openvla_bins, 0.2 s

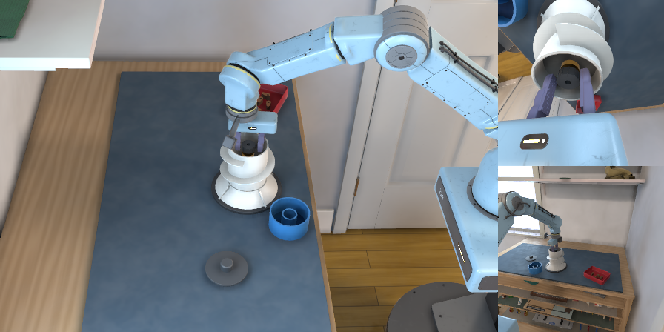R -19 -48 1510, -4 72 69, -100 -6 1, 39. Base. Camera 1158, 4 -72 -69

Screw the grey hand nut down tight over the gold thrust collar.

129 132 124 131 62 65 137 128 128 128
